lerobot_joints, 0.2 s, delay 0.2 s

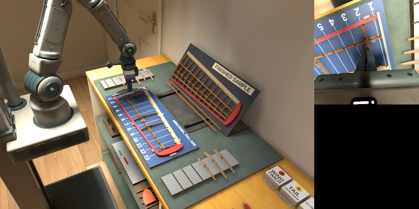R joints -22 21 -16 130 12 30 10, 433 51 84, 0 0 -100, 23 97 0, 2. Torso joints 540. Base. Camera 66 -926 801, 37 69 -62, 89 -46 2
{"j1.pos": -22.3, "j2.pos": 21.3, "j3.pos": -16.4, "j4.pos": 129.7, "j5.pos": 11.5, "j6.pos": 30.1, "j7.pos": 10.0, "grip.pos": 2, "t1.pos": 539.7, "forward.pos": 0.0, "left.pos": 0.0, "turn_left.pos": 0.0}

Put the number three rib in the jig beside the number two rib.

{"j1.pos": -14.7, "j2.pos": 23.9, "j3.pos": -12.7, "j4.pos": 129.9, "j5.pos": 10.5, "j6.pos": 26.8, "j7.pos": -5.4, "grip.pos": 0, "t1.pos": 539.7, "forward.pos": 0.0, "left.pos": 0.0, "turn_left.pos": 0.0}
